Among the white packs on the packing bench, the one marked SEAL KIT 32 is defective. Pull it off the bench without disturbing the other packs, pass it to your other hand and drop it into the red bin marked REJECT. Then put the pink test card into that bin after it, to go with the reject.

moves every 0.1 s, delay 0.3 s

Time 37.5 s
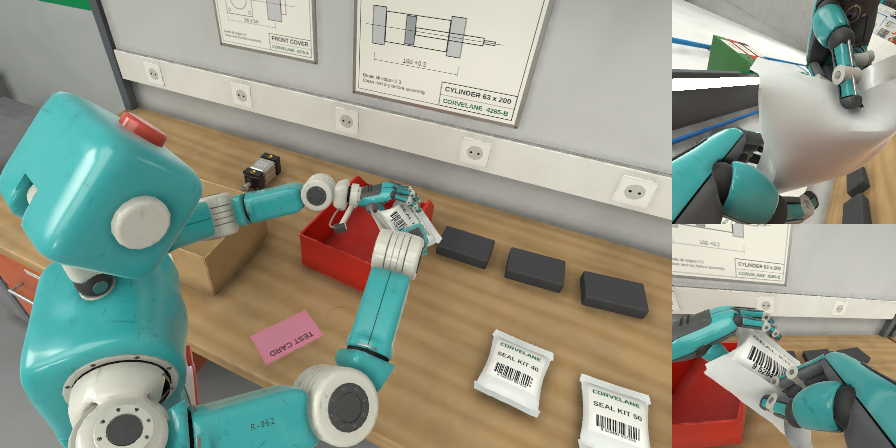C542 R524631388466571562588500548000t512526583i518532582m504528583r494528537l486527534e497624311 L530632405576563487437578506035t510490582i514444583m503446583r492446580l482446572e440636407

Lt500497500i500506500m500505500r500505500l500505500
Lt500497500i500506500m500505500r500505500l500505500
Lt500496500i500506500m500505500r500505500l500505500
Li500506500m500505500r500505500l500505500
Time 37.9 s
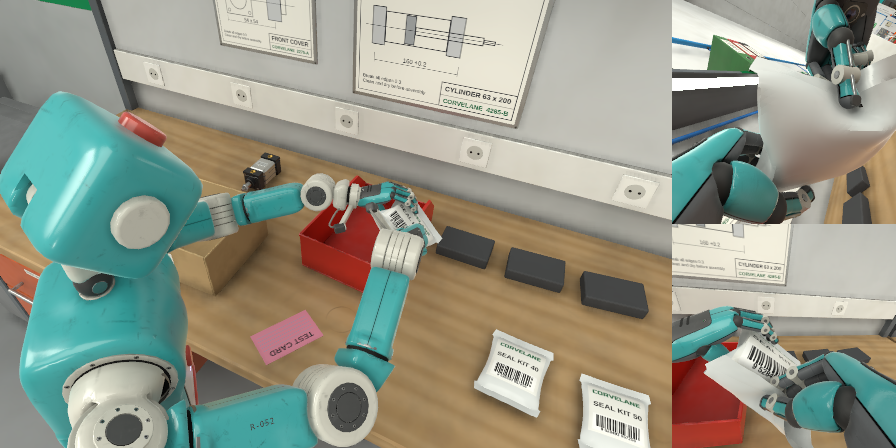C542 R524631388466571562588500548000t512526583i518532582m504528583r494528537l486527534e497624311 L530632405576563487437578506025t510486582i514450583m503453583r492452580l482452572e440636407

Lt500496500i500506500m500505500r500505500l500505500
Lt500496500i500507500m500505500r500505500l500505500
Lt500496500i500507500m500505500r500505500l500505500
Lt500496500i500507499m500505500r500505500l500505500
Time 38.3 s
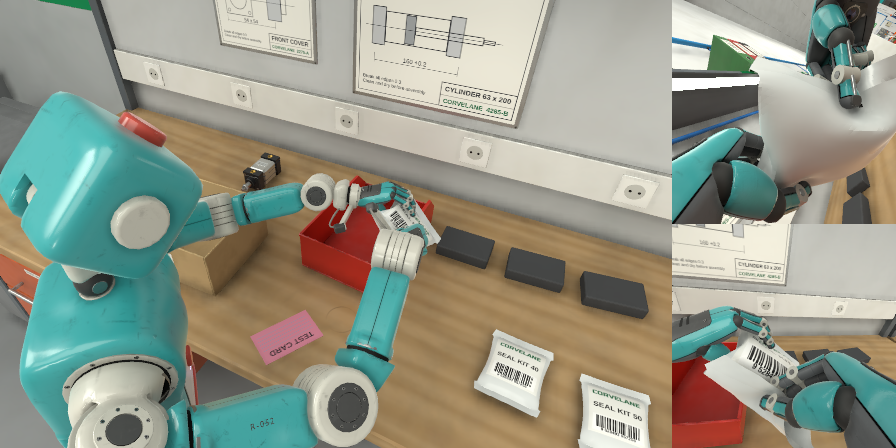C542 R524631388466571562588500548000t512526583i518532582m504528583r494528537l486527534e497624311 L530632405576563487437578506014t510482582i514458583m503459583r492458580l482458572e440636407

Lt500495500i500508498m500506500r500505500l500505500
Lt500495500i500507498m500506500r500505500l500505500
Lt500494500m500506499r500505500l501505500
Lt500492499m500505499r500505500
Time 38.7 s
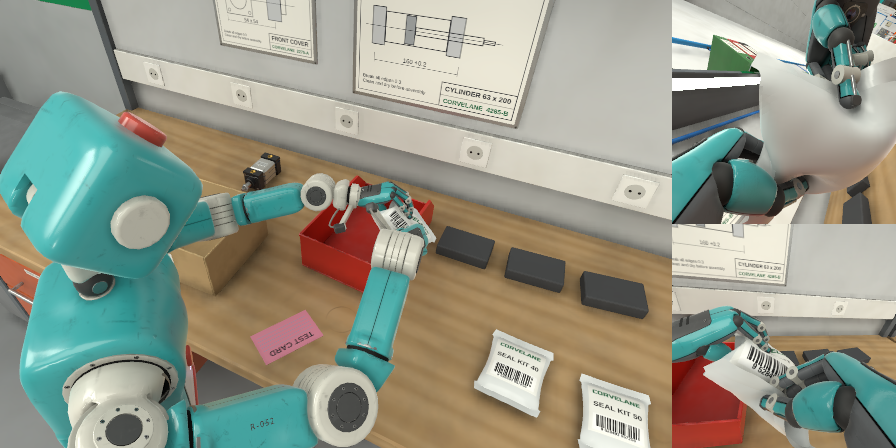C542 R524631388466571562588500548000t512526583i518532582m504528583r494528537l486527534e497624311 L530632405576563487437578506003t510478582i514466583m503465583r492465580l482465572e440636407

Lt500492498m500503499
Lt501485495i498508497m501505498
L499498498t502480492i498511495m501506496
Lt502479492
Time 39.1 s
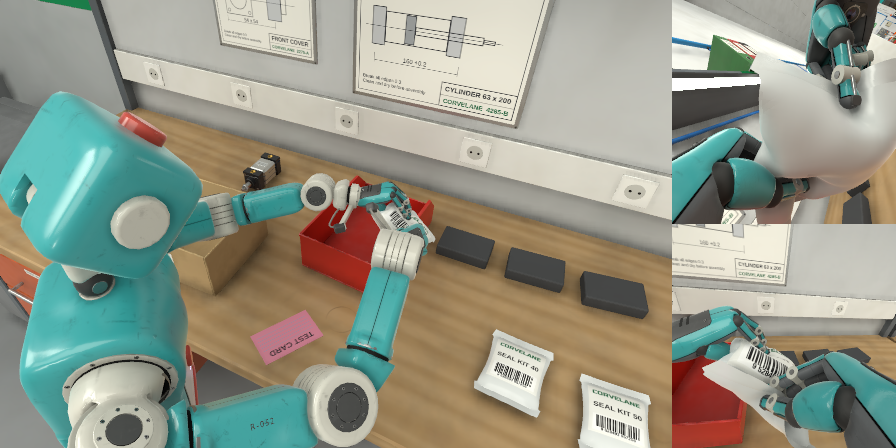C542 R524631388466571562588500548000t512526583i518532582m504528583r494528537l486527534e497624311 L530632405576563487437578506000t510478584i515468583m502469584r492471581l482470573e440636407

hold
hold
hold
hold
hold
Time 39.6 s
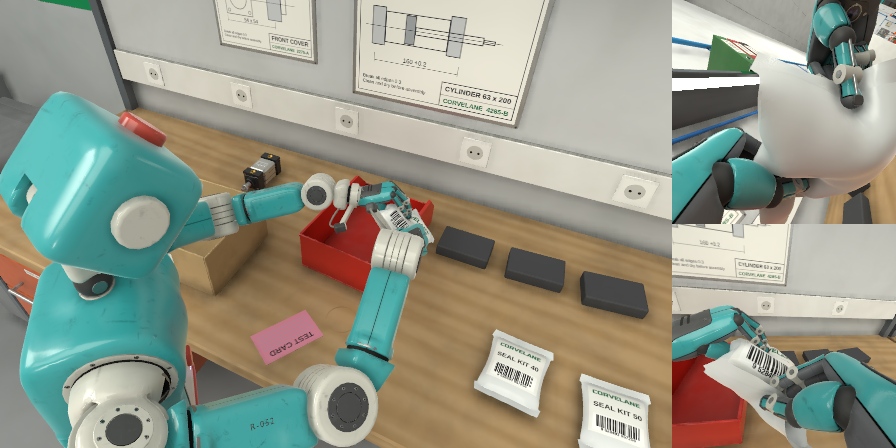C542 R524631388466571562588500548000t512526583i518532582m504528583r494528537l486527534e497624311 L530632405576563487437578506000t511477583i513467583m504469583r492472581l482470572e441636407

hold
hold
hold
hold
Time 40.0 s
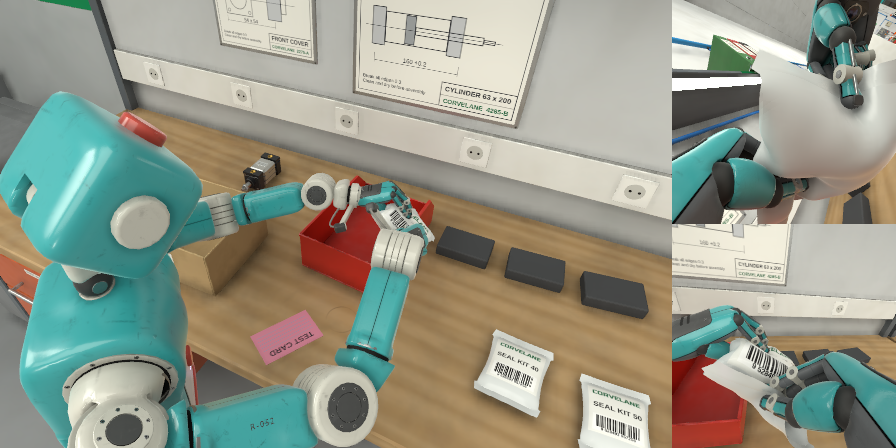C542 R524631388466571562588500548000t512526583i518532582m504528583r494528537l486527534e497624311 L530632405576563487437578506000t510477583i513468583m504467584r492472581l482470572e441636407

hold
hold
hold
hold
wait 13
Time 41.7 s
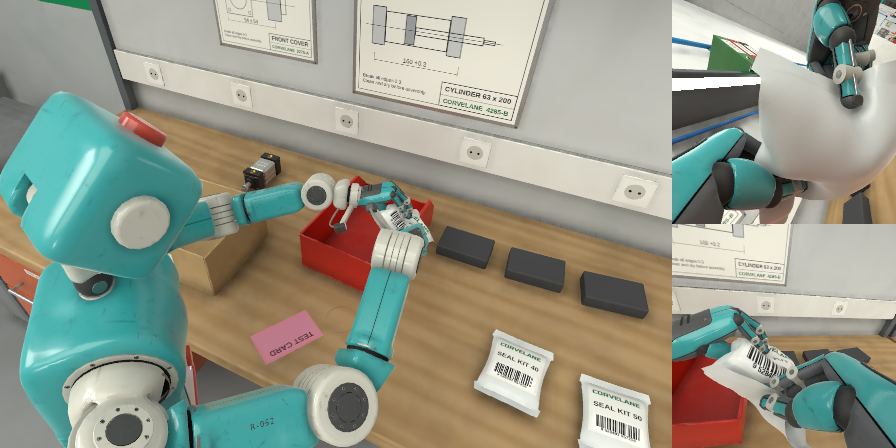C542 R524631388466571562588500548000t512526583i518532583m504528583r494528537l486527534e497624311 L530632405576563487437577506000t507477583i513468582m504466585r492472581l482470572e441636407

Lm499509496
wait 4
Lt505480492
hold
hold
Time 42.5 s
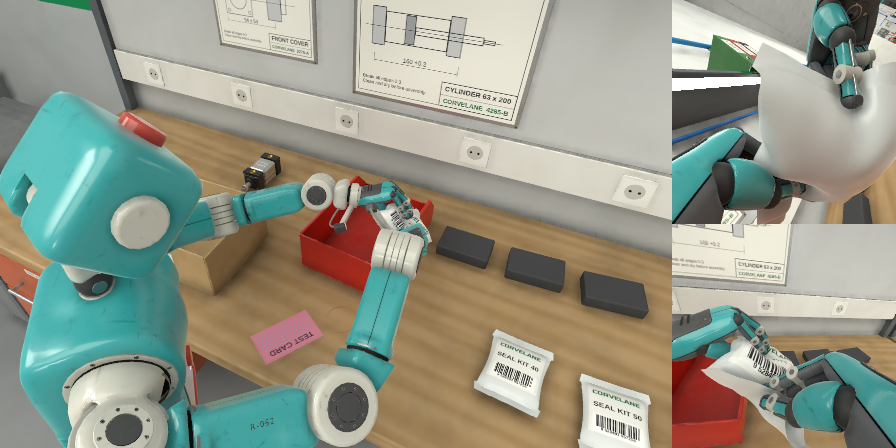C542 R524631388466571562588500548000t512526583i518532583m504528583r494528537l486527534e497624311 L530632405576563487437578506000t507477583i513469582m506465586r492471581l482470572e441636407

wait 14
R499499498t499515494i496494497m499496497
R499499497t498500499i499505501m501510501r500499502l500499502
R499498497t497483500i499520501m502525501r500499504
R499497496t497477499i499524500m500528500r500499506l500499504
R501494492t499479499i499520499m499521499
R504490486t500502499i499498499m498498499l500500503
